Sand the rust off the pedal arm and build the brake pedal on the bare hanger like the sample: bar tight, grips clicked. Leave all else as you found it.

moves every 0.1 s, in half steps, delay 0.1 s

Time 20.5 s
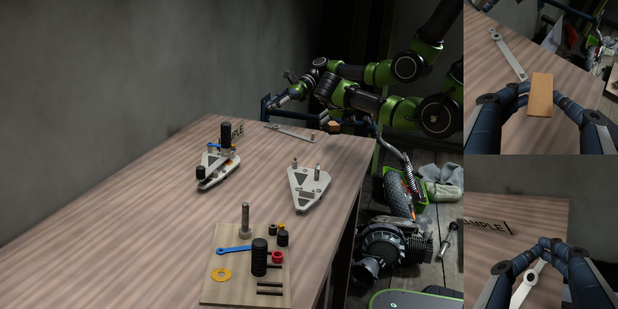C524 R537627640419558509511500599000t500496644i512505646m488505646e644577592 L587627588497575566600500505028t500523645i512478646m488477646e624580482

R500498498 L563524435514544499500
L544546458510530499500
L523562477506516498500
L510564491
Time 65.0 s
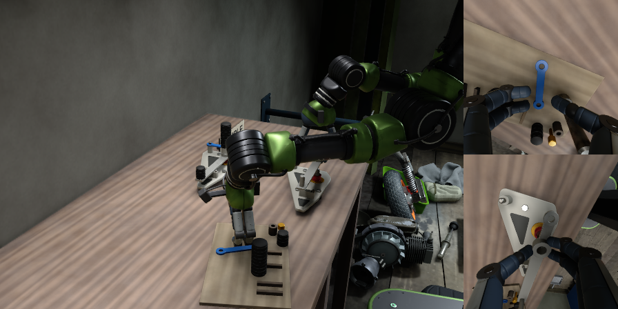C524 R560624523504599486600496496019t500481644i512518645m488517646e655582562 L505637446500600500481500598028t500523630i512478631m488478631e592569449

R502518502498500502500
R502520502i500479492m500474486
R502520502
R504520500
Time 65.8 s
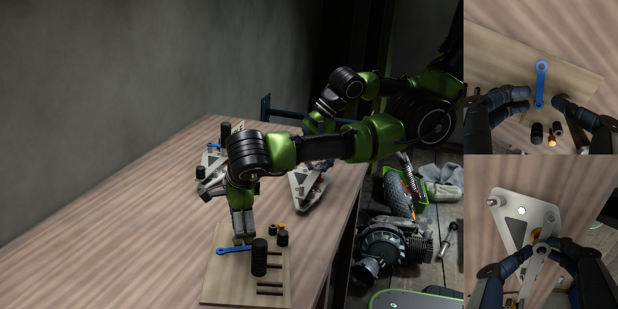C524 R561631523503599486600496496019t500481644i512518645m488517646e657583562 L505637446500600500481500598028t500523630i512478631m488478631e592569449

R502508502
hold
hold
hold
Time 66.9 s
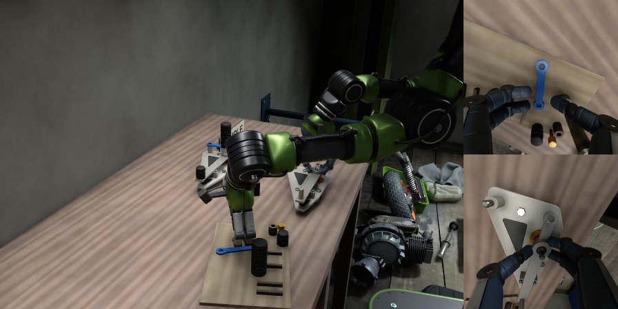C524 R561633523503599486600496496019t500481644i512518645m488517646e657583562 L505638446500600500481500598024t500521630i512480631m488480631e592569449

L502538496t500496498i500503499m500503499
L502532500t500499500i500501500m500501500
L502522502t500496498i500503499m500503499
L502512502t500494497i500505498m500505498
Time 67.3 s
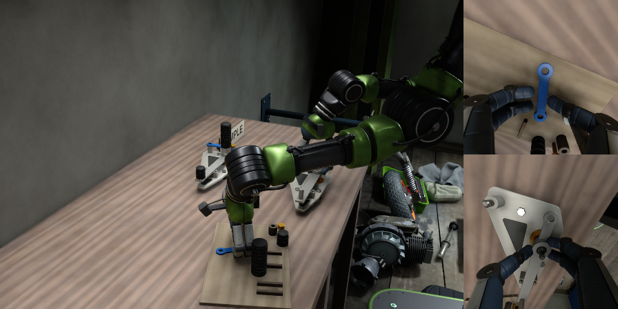C524 R560633523503599486600496496019t500481644i512518645m488517646e657583562 L505644445500600500480500598018t500517629i512483630m488483630e590568448

Lt500500501i500500501m500501500
Li500499501m500499501
hold
Lt500503502
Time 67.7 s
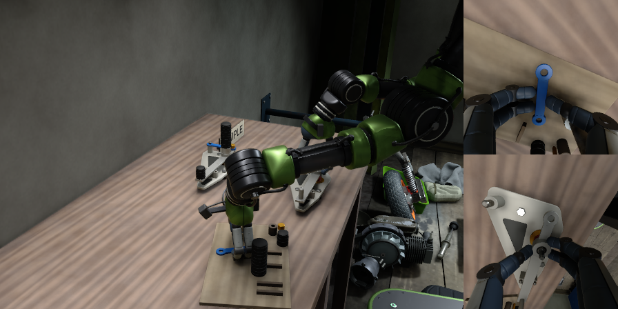C524 R561633523503599486600496496019t500481644i512517645m488517646e657583562 L505645445500600500480500598014t500515628i512484631m488484630e590568448

Rm500474485 Lt500504501
Lt500504502
hold
Lt500503502
L504500502
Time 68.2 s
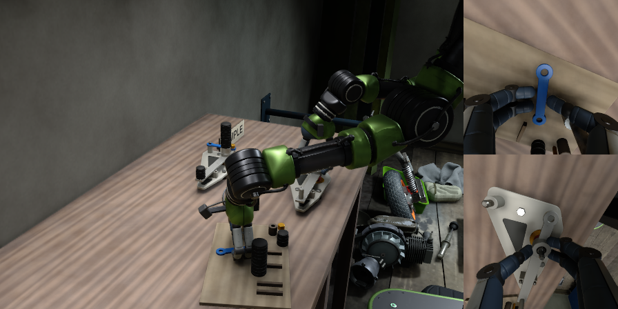C524 R561633523503599486600496496019t500481644i512517645m488517646e657583562 L505645445500600500480500598016t500517629i512484631m488484631e590568448

Lt500503502
R502500500t500521492i500485495m500480490 Lt500498501i500504500m500504500
Rt500507498i500495499m500493497 Lt500496501i500505500m500505500
R502498500t500499500i500501500m500501500 Lt500496500i500505500m500505500
Rt500498500i500502500m500502500 Lt500495500i500505500m500505500
R502498502500500500500t500497500i500503500m500503500 Lt500500501i500501500m500502500
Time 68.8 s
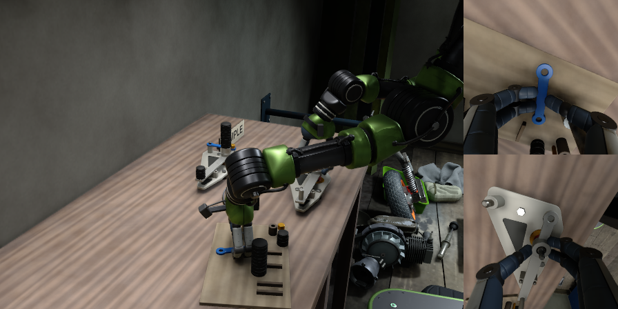C524 R561633523503599485600496496024t500478645i512519646m488519646e657583562 L505645445500600500480500598008t500513630i512489631m488488631e590568448

Rt500497500i500504500m500504500 Lt500497499i500502499m500502499
Rt500487500i500513501m500514500 Lt500497498i500502498m500502498
Rt500490500m500512500 Lt500496497i500503498m500503498
Rt500492500 Lt500496498
Rm500504500
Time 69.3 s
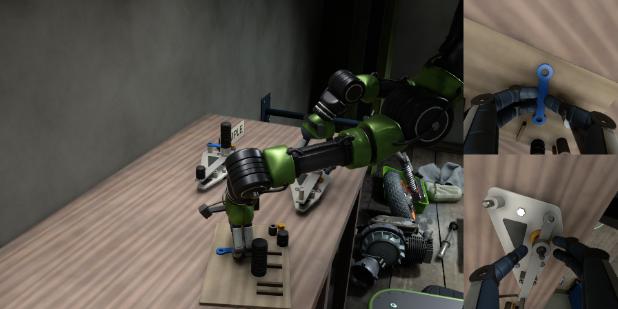C524 R561633523503599486600496496046t500468645i512530646m488531646e657583562 L505645445500600500480500598007t500513629i512489630m488489630e590568448

hold
L504498502
R502498500
R502486500 L502496502
R502468502500502500500 L502492500
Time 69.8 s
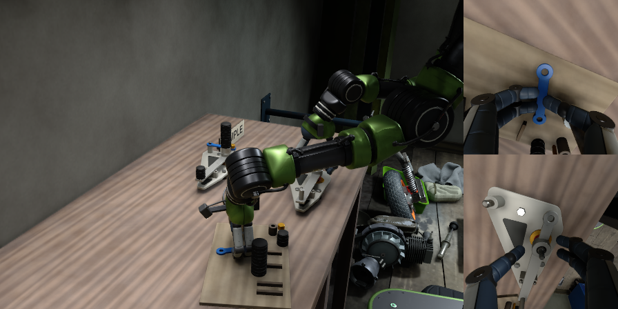C524 R561633523503599486600496496049t500466645i512532646m488533646e657583562 L505645445500600500480500598005t500511628i512489630m488489630e590568448

R502448506500510502500 L502484500t500497499i500504499m500503499
R499436512500522502500 L504474500t500496498m500504499
R499446518500542502500 L502452502t500495497i500504498m500504498
R497464526498560504500 L502426502t500494497i500505498
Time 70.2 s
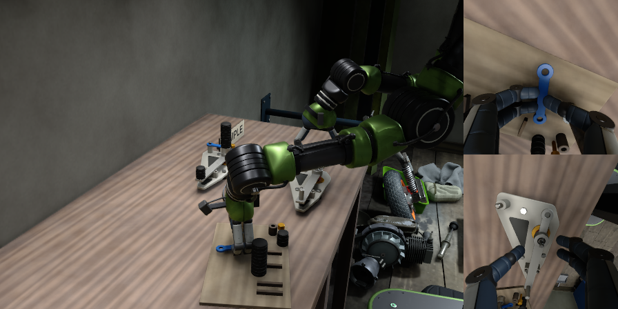C524 R560623525500599485599497484049t500466645i512532646m488533646e656582562 L505641445500600500480500598005t500512629i512490631m488490631e591569448

R494486534498578506500 L500398502t500493496i500505497m500505497
R492498540496588506500 L502380502
R490504542492594506500 L504374502t500492495i500506497m500506497
R488504541488594505500 L508376508
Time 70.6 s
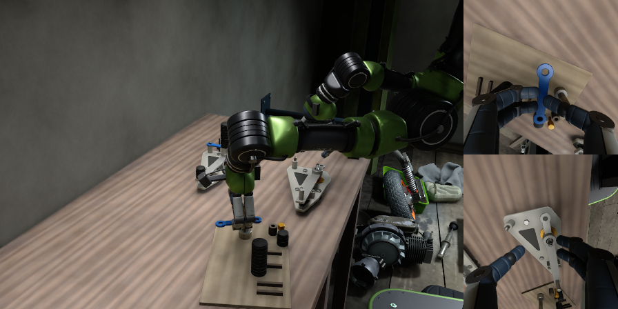C524 R558622531490598485578498437049t500466645i512532646m488533646e656582562 L505622445500600500480500598005t500512629i512490631m488490630e593570449

R488504541486594507500 L515398523500504500500
R490506542484594507500 L526426543500508500500
R492506542480594505500 L541464570500514498500
R492506542478594505500 L553494593500518498500
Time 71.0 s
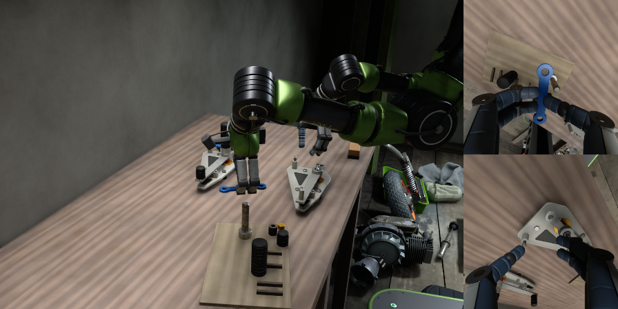C524 R556623537478596485537494407049t500466645i512532646m488533646e654582561 L508608450499600500483500599005t500512629i512490631m488490630e593570450

R490506542474592505500 L561514607500520500500
R490506542472592507500 L564522611500522500500
R490506542468590506500 L564524611500522500500
R492506542466590506500 L564524611502522500500
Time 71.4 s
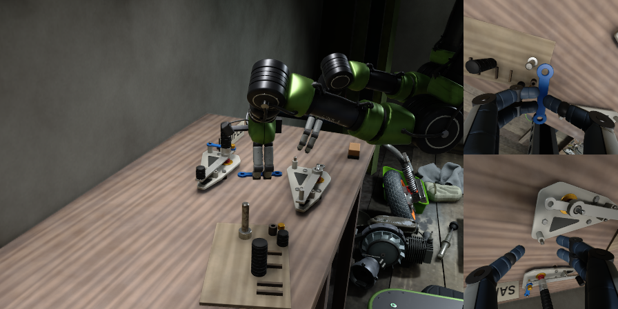C524 R554624544466593485482478404049t500466645i512532646m488533646e651582561 L518610468500600499496501600005t500512629i512490631m488490630e601575457

R490506542462588506500 L562526611502522500500
R490506542460586506500 L562526613502522500500
R490506544456584506500 L564526613500522500500
R492506544454584506500 L564524611500522498500
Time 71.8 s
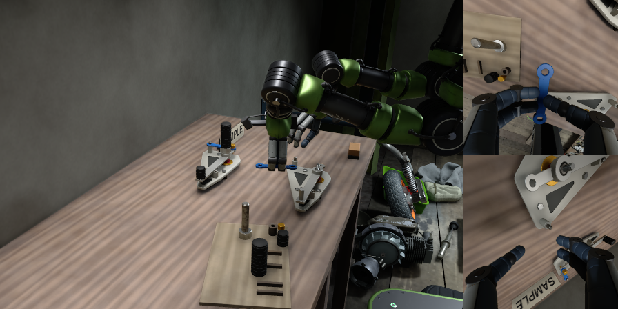C524 R551625553453587485434454440049t500466645i512533646m488533646e650582564 L531616491500600500511500599005t500512629i512490631m488490630e613579464

R492506542452582506500 L564524611502522500500
R490506542448582505500 L564524611502522500500
R490506542446580507500 L564526611502520500500
R490506542444578507500 L564526611500520500500
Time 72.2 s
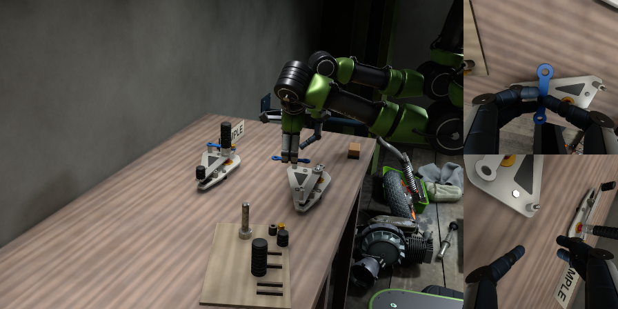C524 R549627560442580486419441496049t500466645i512533646m488533646e653582567 L542620511500600500524500597005t500512629i512490631m488490630e619581468

R490506542442574507500 L562526611500522500500
R490506542438572507500 L563524607502522500500
R490506540436570507500 L555524597502520498500
R492506540434570507500 L546524580502516498500
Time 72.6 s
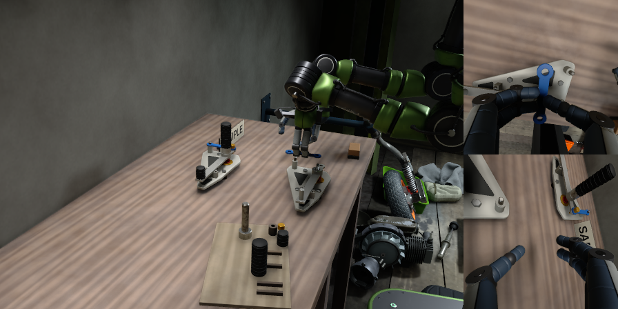C524 R547628567433573486430445546049t500466645i512533646m488533646e656583569 L552624528500600499535501594005t500512629i512490631m488490630e621581470

R490506540431568509500 L531528552
R490506540431564509500 L519528527502504500500
R492506538433558509500 L508520508
R492504532438550507500 L504510502
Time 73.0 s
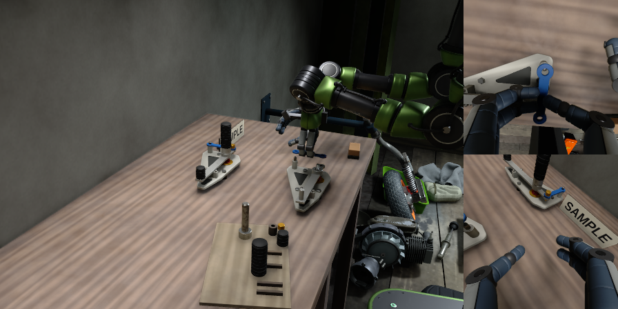C524 R544629575424563487465476591049t500466645i512533646m488533646e662583569 L557630537500600500541500591005t500512629i512490631m488490630e621581473

R495504524450538505500
R495502516466528504500
R498500508482516503500 L500498498
hold
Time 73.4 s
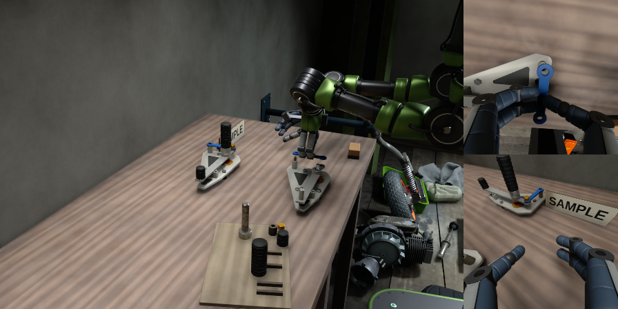C524 R543630578420558487483499599049t500466645i512533646m488533646e663583569 L557631538500600500541500591005t500512629i512490631m488490630e621581473

R502498500
hold
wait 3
R500498496 L500500498
hold
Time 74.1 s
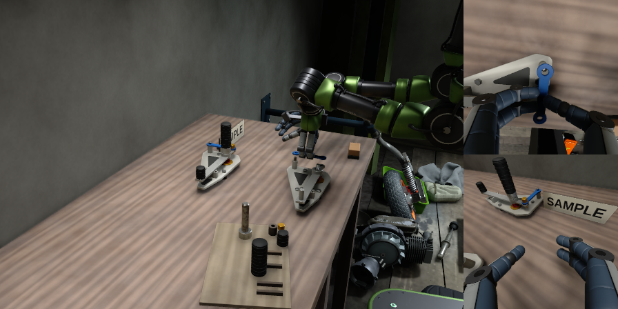C524 R543629579419557487485500599049t500466645i512533646m488533646e664583569 L557630537500600500541500591005t500512629i512490631m488490630e621581473

hold
L502498498t500491494m500505498
hold
hold
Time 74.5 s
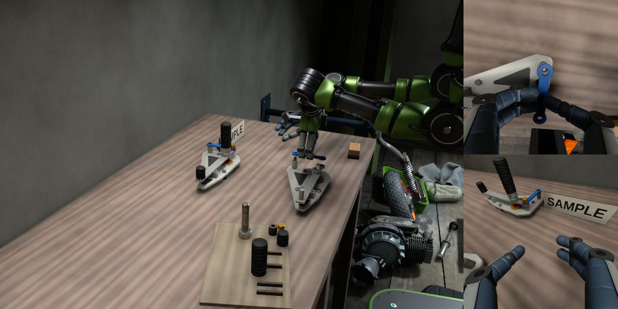C524 R543629578419557487485500599049t500466645i512533646m488533646e664583569 L557631537500600500541500591005t500511628i512490631m488490631e621581473

L500504498502502500500
L498510496
L498514496
L500516498
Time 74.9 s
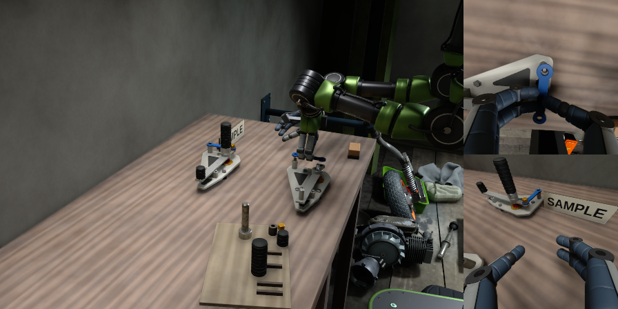C524 R543629578419557487485500599049t500466645i512533646m488533646e664583569 L556632537500600501541499591005t500511628i512489631m488489631e621581473

L502514498
L502514498
L502512498
L502510498
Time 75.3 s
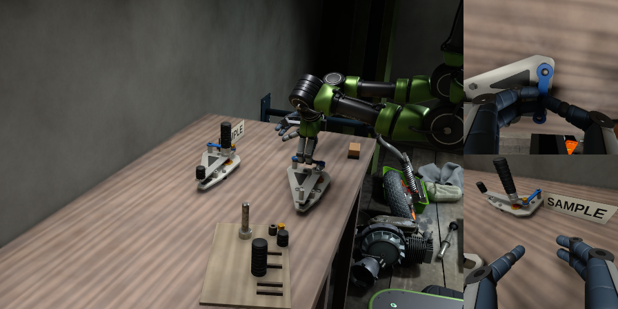C524 R543629578419557487485500599049t500466645i512533646m488533646e664583569 L556635537500600501541499591005t500511628i512489631m488489631e621581473

L502506498
hold
hold
hold
hold
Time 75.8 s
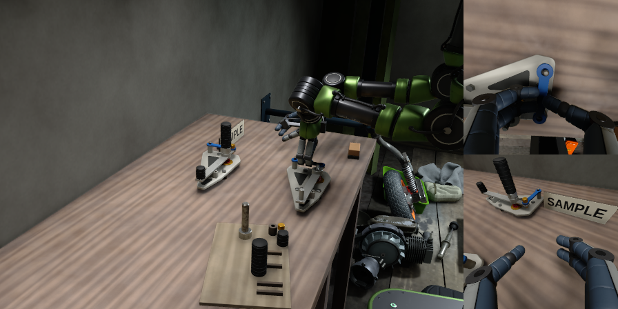C524 R543629578419557487485500599049t500466645i512533646m488533646e664583569 L556636537500600501541499591005t500511628i512489631m488489631e621581473

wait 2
Lt500496498i500503499m500503499
L502498498t500499500i500501500m500501500
Lt500502500i500498500m500498500
Lt500503500i500497500m500497500
Lt500505500i500495500m500495500
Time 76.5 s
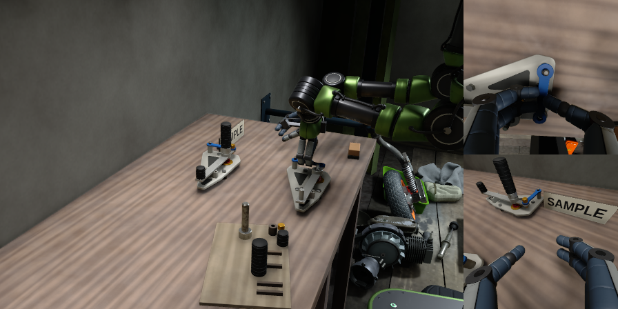C524 R543629578419557487485500599049t500466645i512533646m488533646e664583569 L556636537500600501541499591005t500512629i512490631m488489631e621581473

L500498500i500494500m500494500
Lt500503501m500496500
Lt500502501
Li500499500
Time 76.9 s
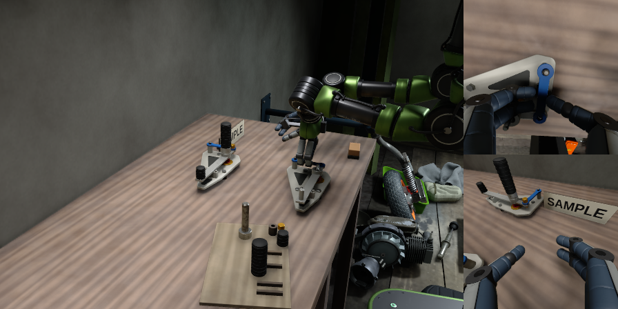C524 R543629578419557487485500599049t500466645i512533646m488533646e664583569 L556636537500600501541499591017t500517629i512483631m488483631e621581473

R502496498 L502496500t500501500
R502486498e498488502 L502486498e500488500
R502472498e498472502 L502472498e500472500
R502456500e496456502 L502456498e500456500
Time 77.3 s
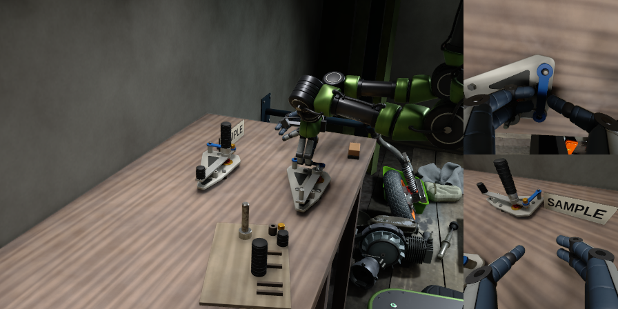C524 R543628578419557487485500599049t500466645i512533646m488533646e664583569 L556634537500600501541499591018t500518629i512483631m488483631e621580473

R502444500e498450502 L502444500e500450500
R502438500e498448502 L502438500e500448500
R500438498e498448500 L500438500e500448500
R500444498e498448502 L500444498e500448500
